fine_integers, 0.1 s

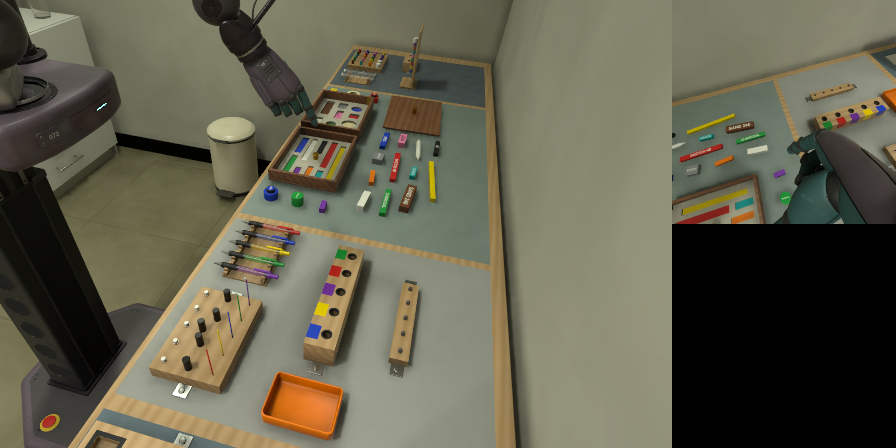R 488 244 270, 6 63 -78, 78 -51 -35, 72, tips 15 -12 123, 15 106 124, 6 44 75, -10 40 66, -21 39 60. Base. Camera 752 -544 649, -16 75 -64, 97 25 5
48830,24403,26978,-22753,-10761,-4553,7192,1511,-1230,12299,1542,10551,12378,623,4372,7454,-971,4003,6624,-2097,3915,6002,0,0,0

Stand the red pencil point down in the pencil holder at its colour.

50987,19830,25340,-23496,-6538,-6790,7183,1492,-1200,12307,1533,10564,12395,645,4333,7502,-986,4047,6696,-2057,3844,6017,-1,-9,0
